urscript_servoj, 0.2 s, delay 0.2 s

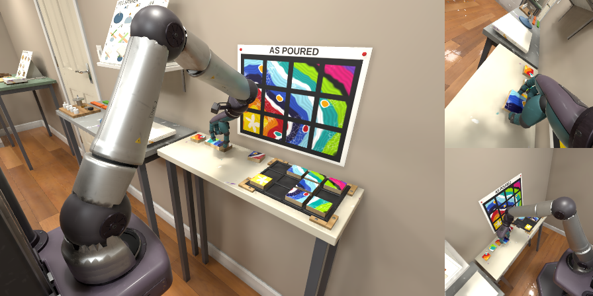R joints -7 34 -1 84 43 62 -100, 555 169 58, -1 0 -100, 8 100 0, 29, tips 15 16 124, 15 76 125, 7 44 64, -10 41 57, -21 40 52. Torso joints 565. Base. Camera -20 -402 437, 64 62 -45, 69 -73 -2
servoj([-0.1163, 0.5889, -0.0146, 1.4747, 0.7489, 1.0795, -1.7475])
rq_move(178)
set_thumb([0.015, 0.016, 0.124])
set_index([0.015, 0.076, 0.125])
set_middle([0.007, 0.044, 0.064])
set_ring([-0.010, 0.041, 0.057])
set_little([-0.021, 0.040, 0.052])
set_torso([0.565])
set_base([0.000, 0.000, 0.0000])

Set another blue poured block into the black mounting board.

servoj([-0.0782, 0.4914, -0.1412, 1.6126, 0.8480, 0.8626, -1.5364])
rq_move(216)
set_thumb([0.016, 0.030, 0.122])
set_index([0.016, 0.062, 0.123])
set_middle([0.007, 0.045, 0.063])
set_ring([-0.010, 0.042, 0.056])
set_little([-0.021, 0.041, 0.051])
